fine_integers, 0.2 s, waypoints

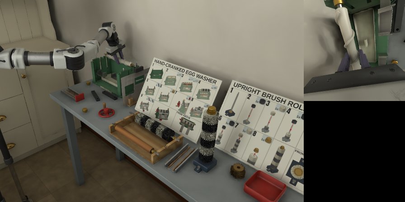R 872 254 948, 27 14 -95, -86 -42 -30, 28. Base. Camera 572 -1267 1529, 27 83 -49, 95 -32 0
87174,25355,94833,-24404,15178,-2259,2759,0,0,0

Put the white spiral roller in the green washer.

87175,25375,93911,-24409,15176,-2284,1264,-31,56,0
